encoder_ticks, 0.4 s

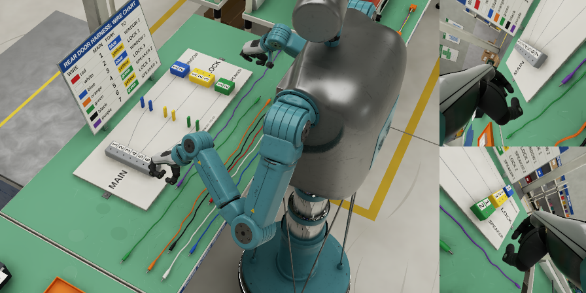R joints -5 18 -5 129 -5 -85 5, 383 -311 118, 0 -31 -95, 100 0 0, 5, tips 18 32 107, 18 62 108, 6 43 74. L joints -3 30 -13 129 -1 -86 19, 383 312 118, 0 31 -95, -100 -1 0, 6, tips 17 -32 106, 18 -62 108, 6 -43 74. Torso joints 440. Base. Camera -252 1070 1443, 32 -56 -77, -87 -49 -1
1994,2252,1996,3513,1996,1084,2108,5,18,32,107,18,62,108,6,43,74,2017,2387,1905,3511,2038,1074,2262,6,17,-32,106,18,-62,108,6,-43,74,440,0,0,2048

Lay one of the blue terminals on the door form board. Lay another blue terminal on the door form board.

1997,2245,2006,3540,1996,1068,2097,6,18,32,107,18,62,108,6,43,74,2016,2372,1926,3539,2034,1056,2239,6,17,-32,106,18,-62,108,6,-44,74,396,0,0,2048
